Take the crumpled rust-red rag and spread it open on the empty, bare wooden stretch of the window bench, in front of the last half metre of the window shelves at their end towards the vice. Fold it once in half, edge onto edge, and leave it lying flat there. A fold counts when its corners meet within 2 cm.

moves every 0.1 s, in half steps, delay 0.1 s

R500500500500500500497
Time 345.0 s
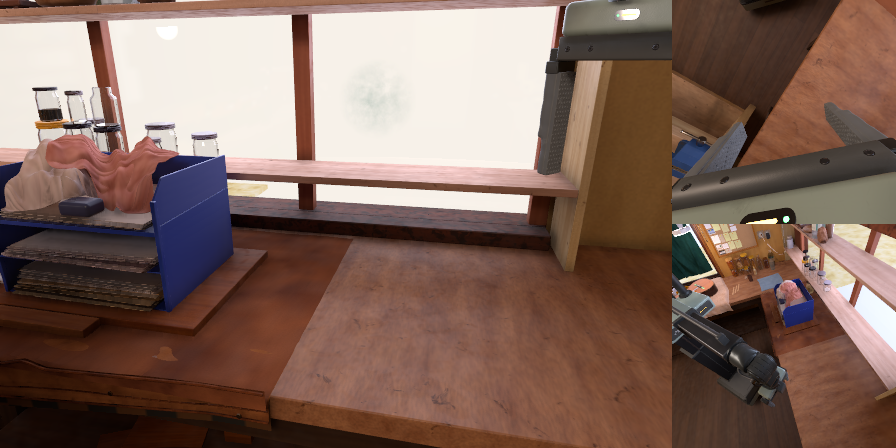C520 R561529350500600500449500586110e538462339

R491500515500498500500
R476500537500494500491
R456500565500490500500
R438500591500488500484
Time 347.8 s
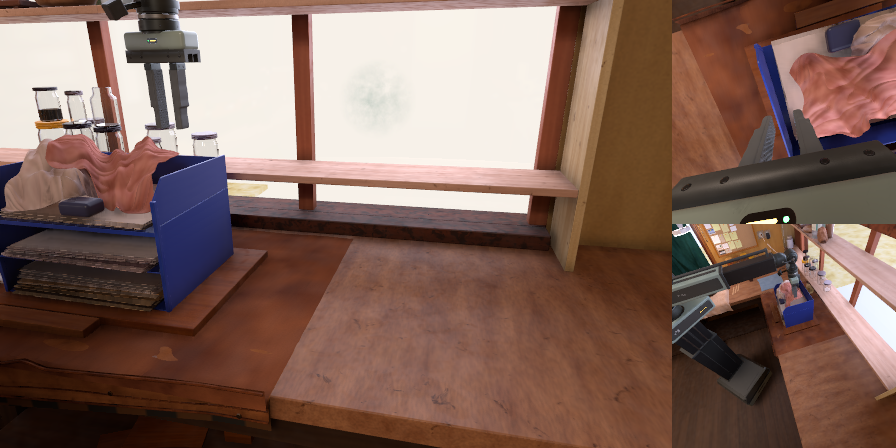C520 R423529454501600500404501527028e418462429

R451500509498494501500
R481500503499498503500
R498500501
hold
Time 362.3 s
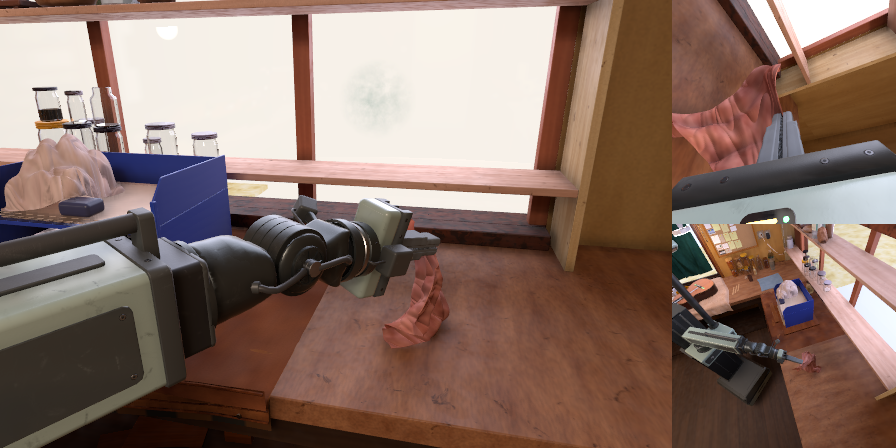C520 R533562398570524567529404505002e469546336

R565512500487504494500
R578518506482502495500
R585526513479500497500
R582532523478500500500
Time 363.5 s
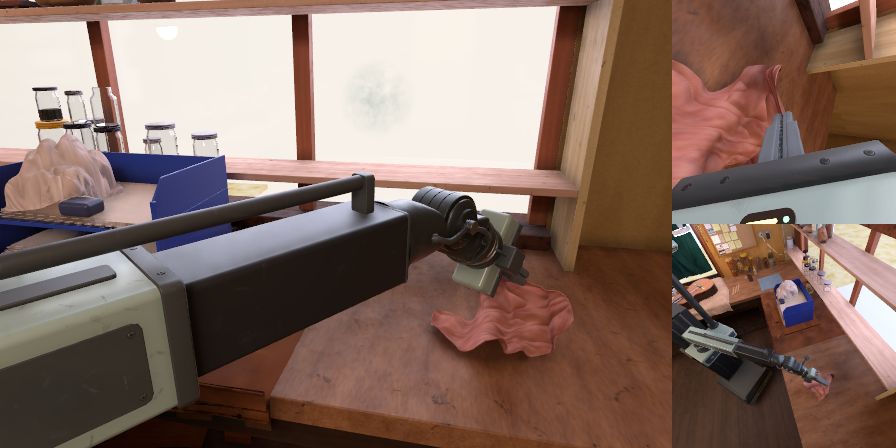C520 R575587416561561550546421540002e517546369

R544560548475500528500
R542556546477500530500
R534544537480500525500
R525532527485500517500
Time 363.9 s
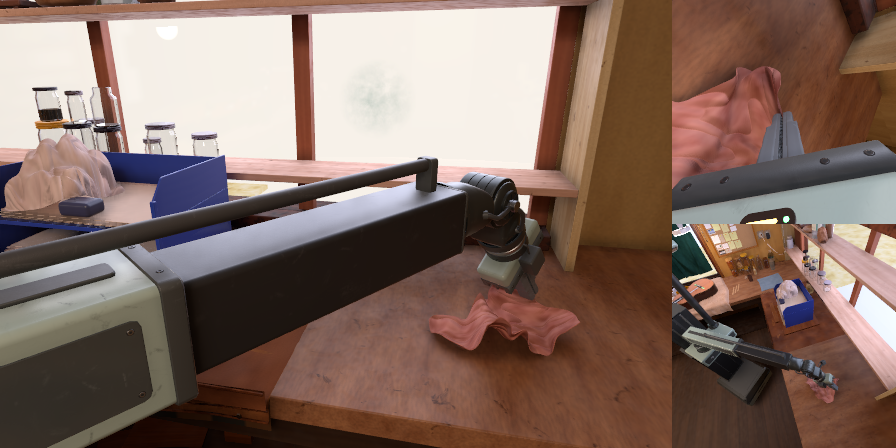C520 R585599426546580538561440552002e536546387

R512516514492500510500
hold
hold
hold
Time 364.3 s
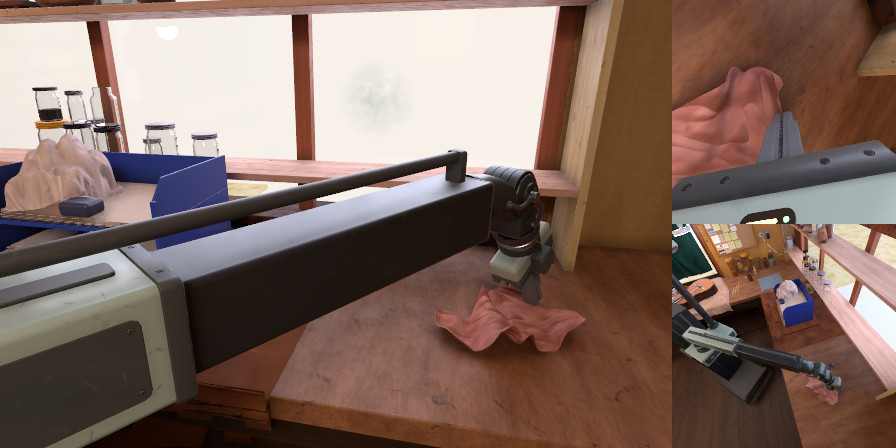C520 R587602429541585534564447555002e540546390

hold
hold
R496488498506498491500
R491474494513498484500
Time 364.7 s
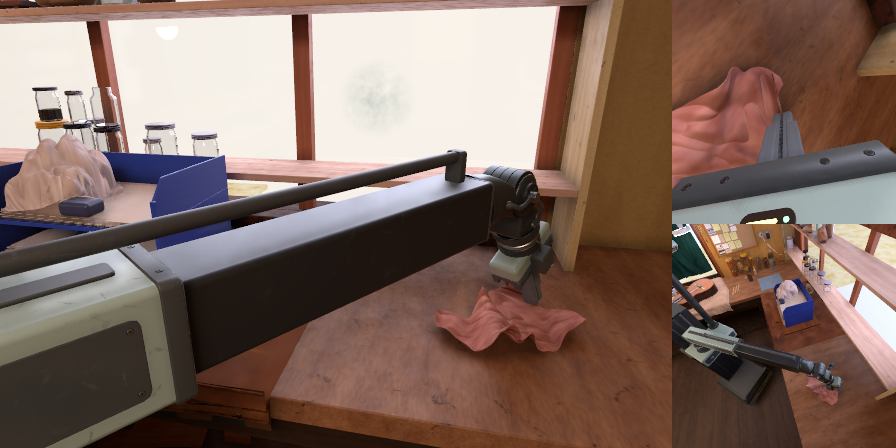C520 R587602429543583536563444554002e539546389

R483454485521498477500
R477440479526500474500
R468436473526502474500
R460438469525504476500
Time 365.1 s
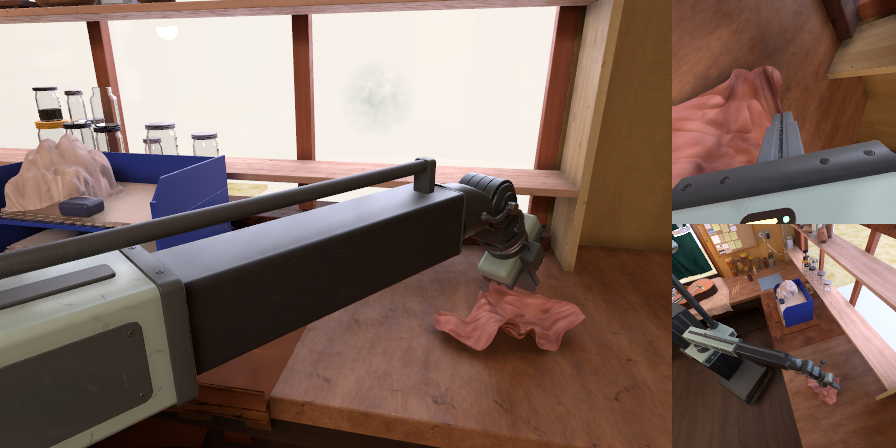C520 R582590424556567549551426543002e525546376

R455444465527506482500
R454452463527508490500
R462464468523508495500
R472478475516508499500
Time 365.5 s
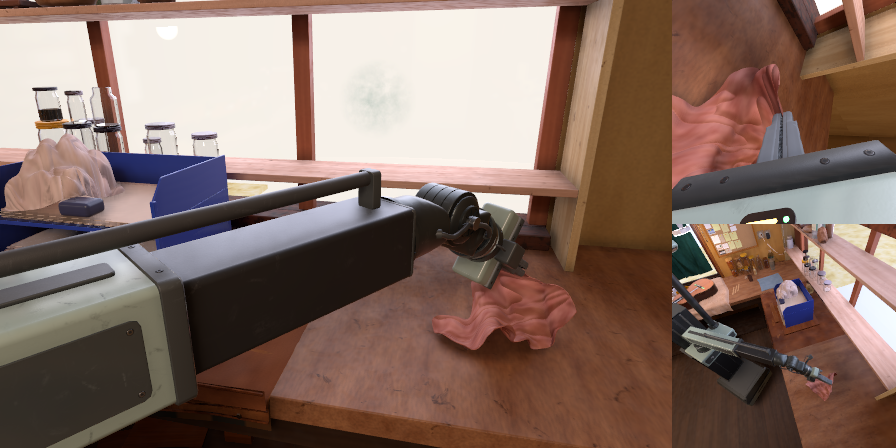C520 R572580417565552556545415526002e510546364

R485490488
hold
hold
hold
